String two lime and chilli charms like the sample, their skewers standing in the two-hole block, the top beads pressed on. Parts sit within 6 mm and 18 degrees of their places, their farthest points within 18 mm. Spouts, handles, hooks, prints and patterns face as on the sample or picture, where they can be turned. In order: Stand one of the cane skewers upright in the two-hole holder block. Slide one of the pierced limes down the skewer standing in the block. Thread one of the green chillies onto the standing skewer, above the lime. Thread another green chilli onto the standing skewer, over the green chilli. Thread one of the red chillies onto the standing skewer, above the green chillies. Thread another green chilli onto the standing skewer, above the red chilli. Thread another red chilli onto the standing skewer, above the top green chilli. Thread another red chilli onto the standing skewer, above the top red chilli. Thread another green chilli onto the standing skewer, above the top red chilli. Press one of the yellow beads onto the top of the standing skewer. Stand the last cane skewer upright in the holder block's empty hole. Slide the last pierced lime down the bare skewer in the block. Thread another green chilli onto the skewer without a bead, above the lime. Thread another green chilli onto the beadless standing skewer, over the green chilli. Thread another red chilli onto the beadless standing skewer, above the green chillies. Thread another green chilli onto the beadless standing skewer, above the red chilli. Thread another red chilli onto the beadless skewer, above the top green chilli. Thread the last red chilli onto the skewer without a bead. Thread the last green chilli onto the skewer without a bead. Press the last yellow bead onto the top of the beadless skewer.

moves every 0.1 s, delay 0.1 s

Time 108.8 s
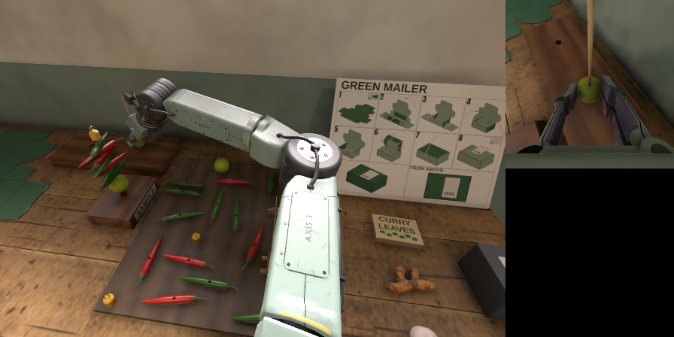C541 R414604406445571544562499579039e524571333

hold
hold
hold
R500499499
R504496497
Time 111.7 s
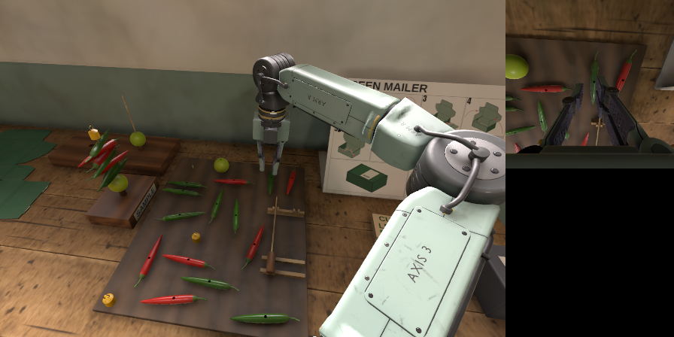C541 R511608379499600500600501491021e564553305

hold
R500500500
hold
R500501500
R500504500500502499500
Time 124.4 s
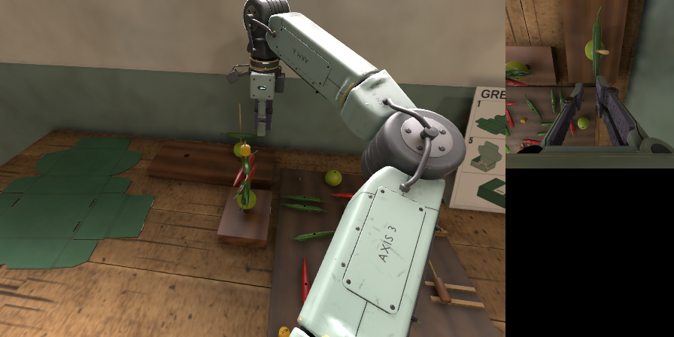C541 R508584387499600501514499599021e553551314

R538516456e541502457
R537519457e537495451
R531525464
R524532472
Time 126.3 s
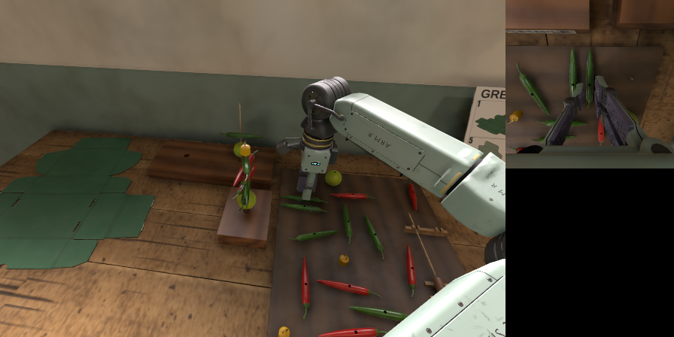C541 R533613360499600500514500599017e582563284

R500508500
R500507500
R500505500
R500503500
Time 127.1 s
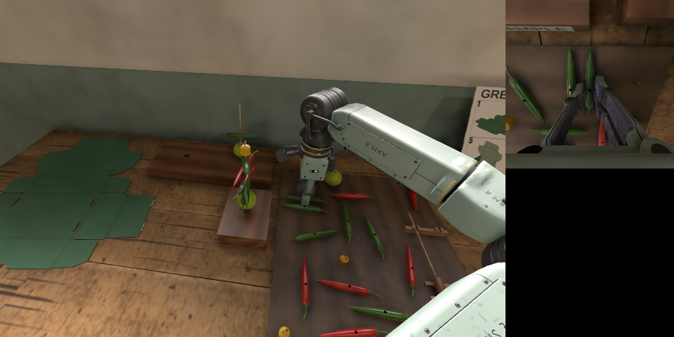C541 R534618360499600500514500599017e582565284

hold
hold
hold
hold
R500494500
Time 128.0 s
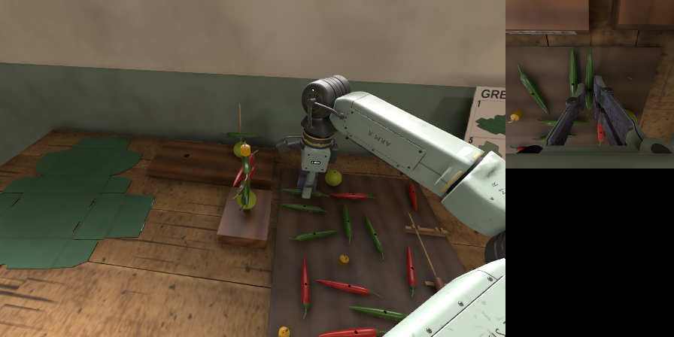C541 R533609360499600500514500599012e582562284

R483451516499496499500
R476451523500495499500
R471454526500494500500
R470456528500493500500
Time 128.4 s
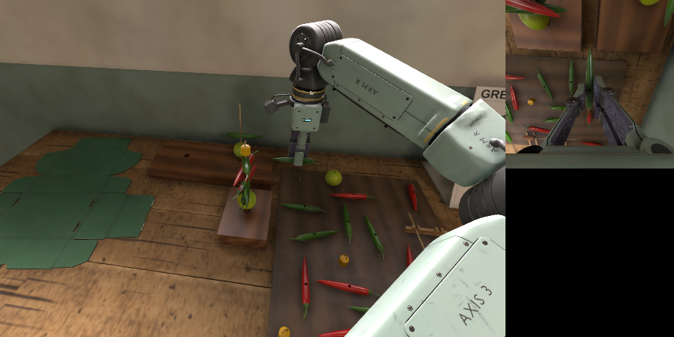C541 R525588368500600499508501600012e573551292

R470457529500493499500
R469459530501494499500
R468463531501494500500
R469472530501495500500
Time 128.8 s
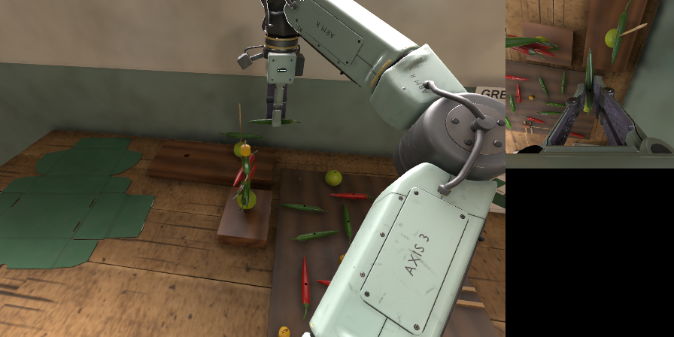C541 R511569381500600499498501600012e556542307

R469482530501496499500
R471492528
R473498526
R481502520
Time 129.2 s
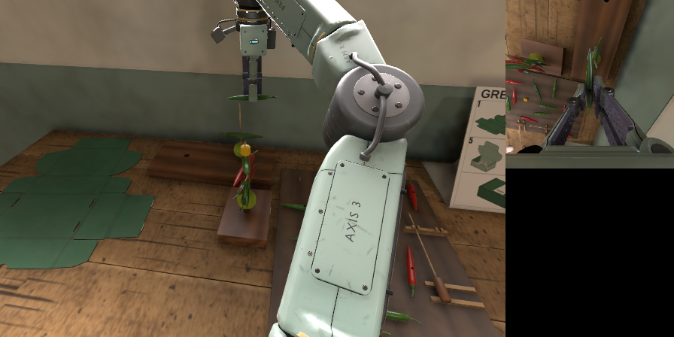C541 R498562393500600499493501600012e535538318

R489503513
R495503506
hold
hold
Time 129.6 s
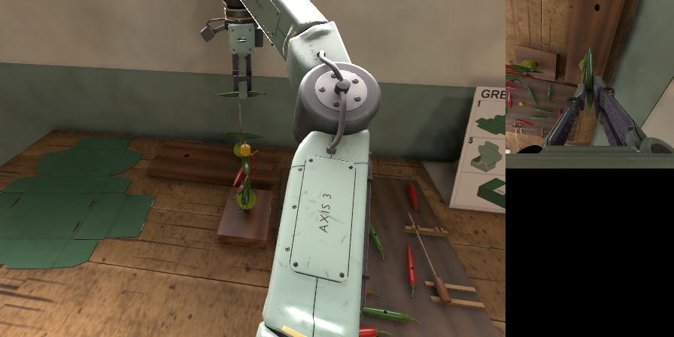C541 R493563398501600500493500600012e525539322

hold
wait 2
R500501501
hold
hold
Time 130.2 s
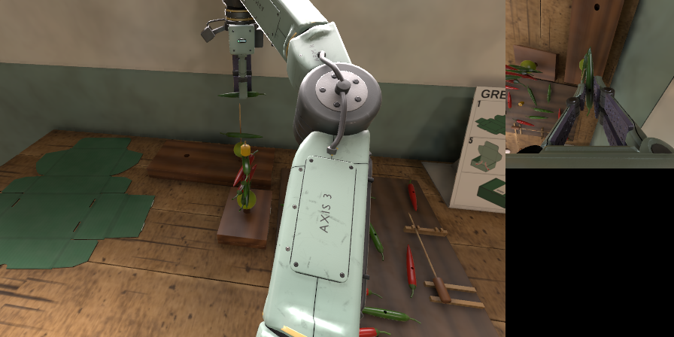C541 R493563398501600500493500600012e525539322

hold
R498501496500500501500
R496501491
R496501490500500501500
R497502493
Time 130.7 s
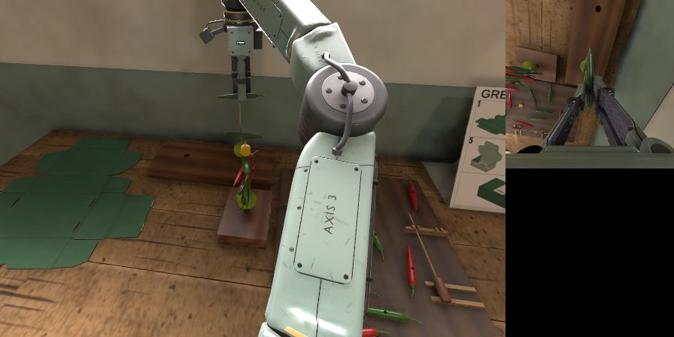C541 R492563396500600500493500600012e528539321

R499504497
R500504500
R499505500
R499506500
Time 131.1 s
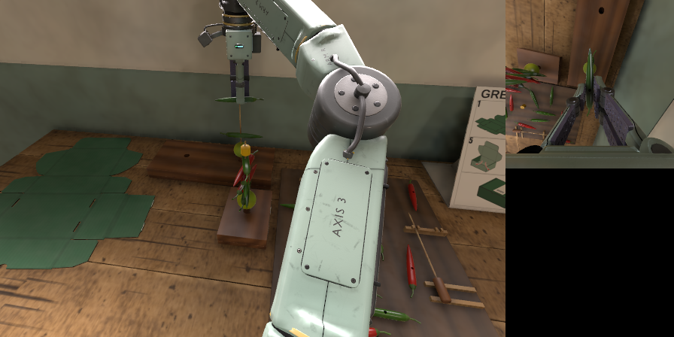C541 R492565394499600500494500600012e530540321

R500509500
R501513500
R501518500
R500522500
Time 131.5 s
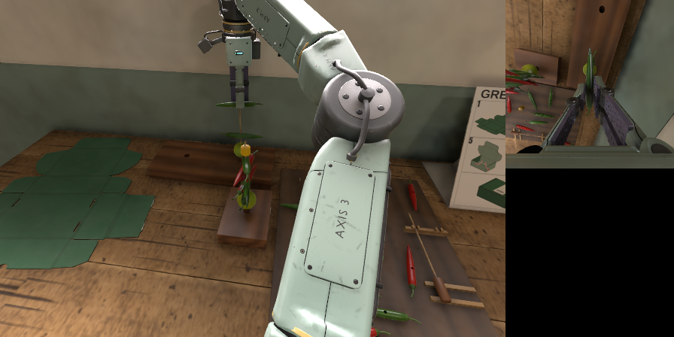C541 R492568394499600500493500600012e532541321

R500527500
R500530501
R500530501
R500529500
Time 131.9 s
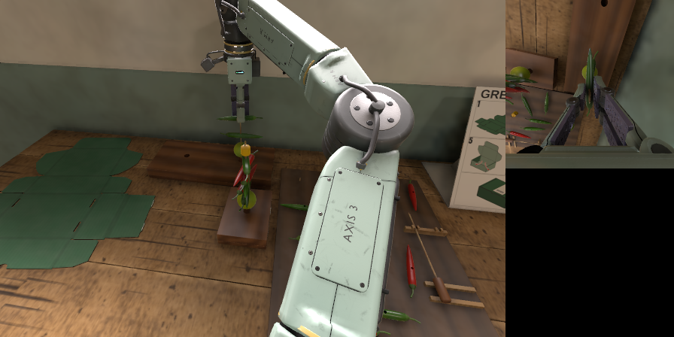C541 R492579394499600500493500600012e537546321

R501524500
R500519500
R500514500
R500510501
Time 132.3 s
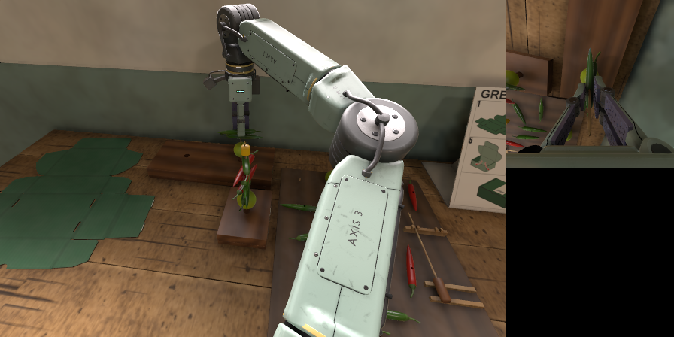C541 R492588394499600500493500600012e540551322

hold
hold
hold
R501502500500500500510
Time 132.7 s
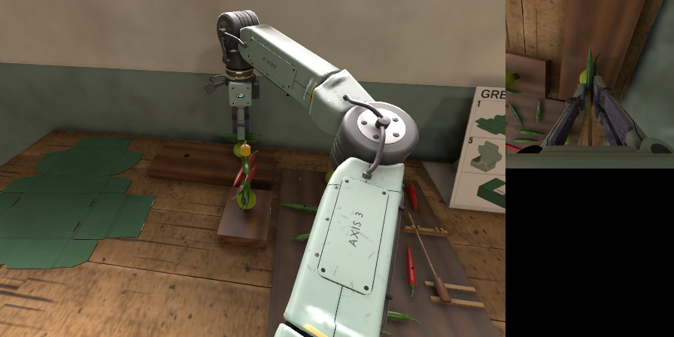C541 R491591394499600500493500600012e541552322

R501502500500500500509
hold
hold
R500498500
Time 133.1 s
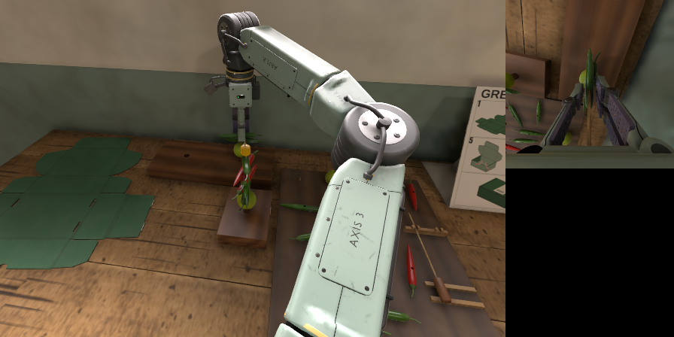C541 R492591394499600500493500600021e541552321

R500493500
R503487500
R518483501
R534482501500502500500
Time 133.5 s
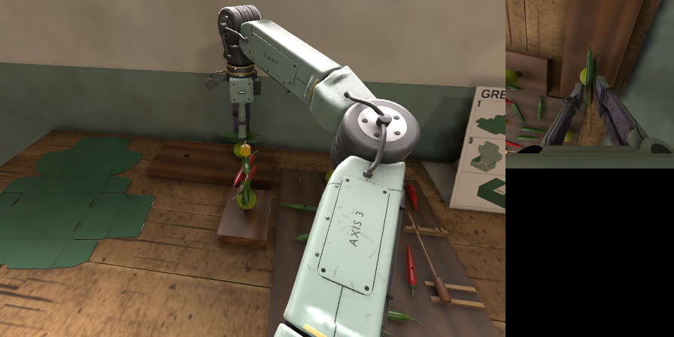C541 R493587394499600500493500600021e541550321

R546488498500509500500
R551496493500517500500
R552503489500524500500
R550506486500529500500
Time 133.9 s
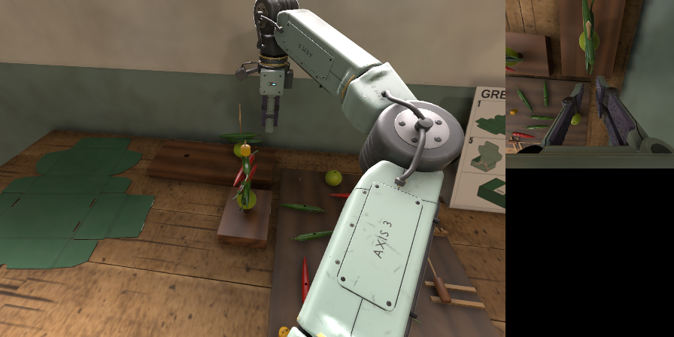C541 R516584392499600500517500599021e553548313

R550508485499531500500
R549508485499530500500
R550509485500531500500
R550508484500531500500
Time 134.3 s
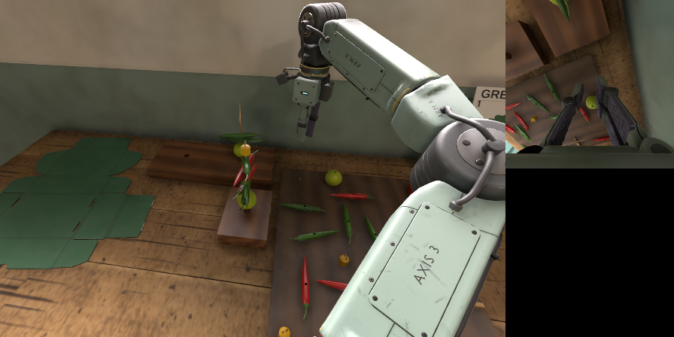C541 R535587386499600500555500584021e562548304

R549508484499531500500
R550508485499531500500
R548508486500530499500
R549508485500531499500
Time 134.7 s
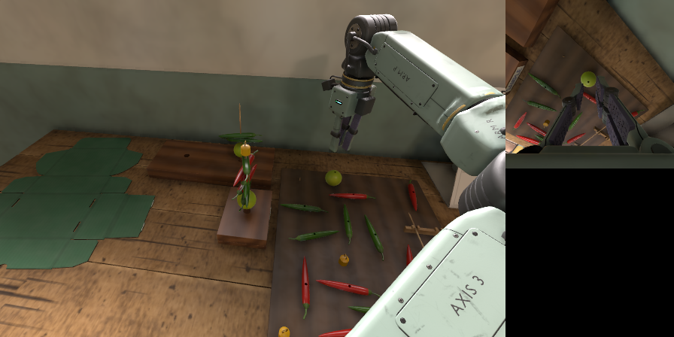C541 R557590379499600500587501549021e572549293

R549507484500531500500
R549508485500530500500
R550510485499531500500
R548512485499530500500
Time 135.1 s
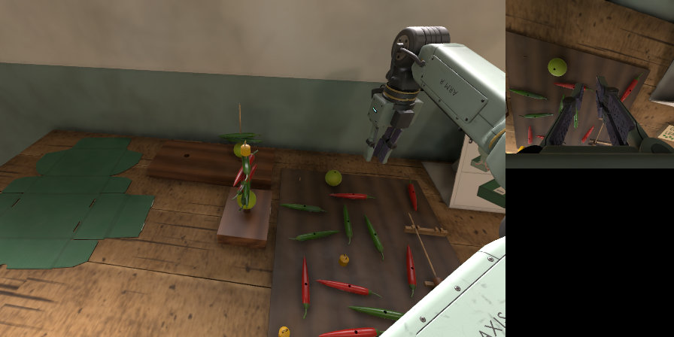C541 R579594372499600501600501504021e578550284

R545517486500526499500
R541521488500519499500
R536524490500511499500
R531526492
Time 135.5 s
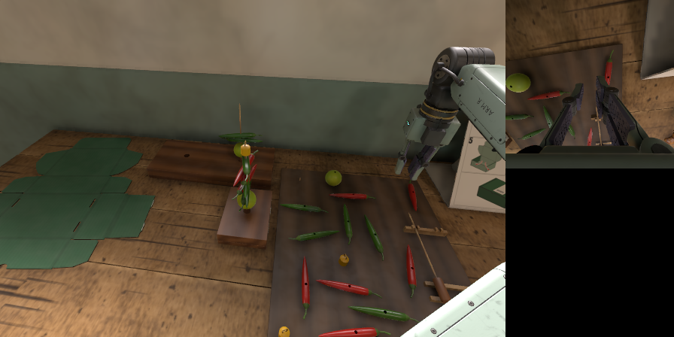C541 R598602367500600500595500469021e581553279

R521522494
R512514497
R505506499
hold
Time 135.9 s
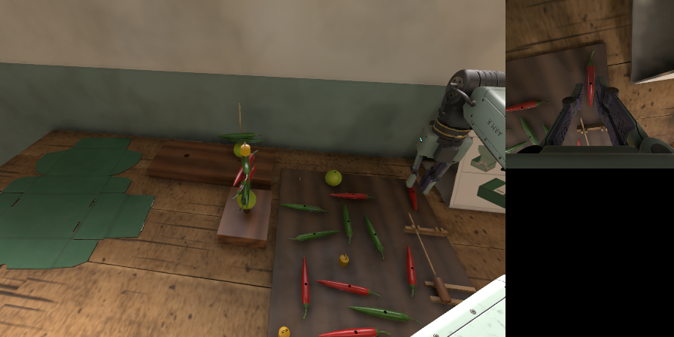C541 R606610364500600500595500468021e583558277

hold
hold
R500504499
R500508499
R500513500
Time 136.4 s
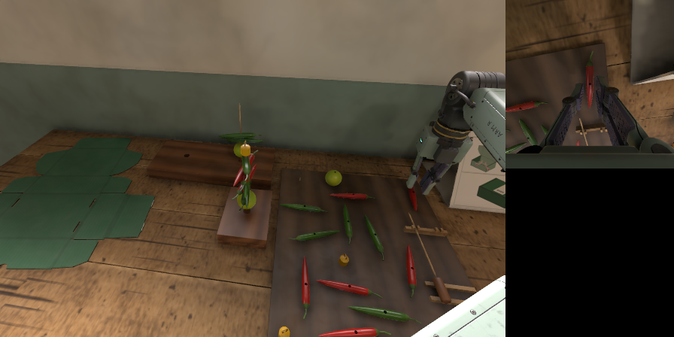C541 R606611364500600500595500469021e584558277

R500515500
R500514500
R500509500
hold
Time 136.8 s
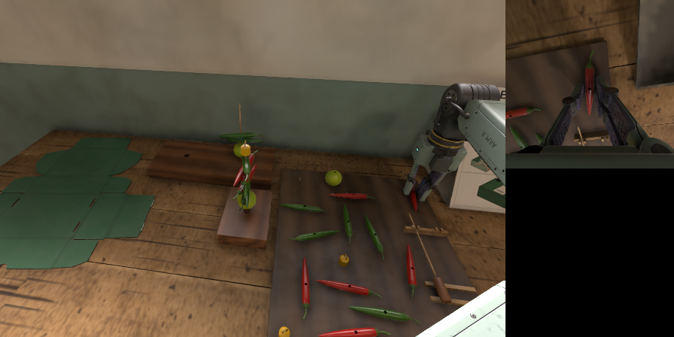C541 R606617364500600500595500469021e584561276

hold
R500500500500500500488
hold
hold
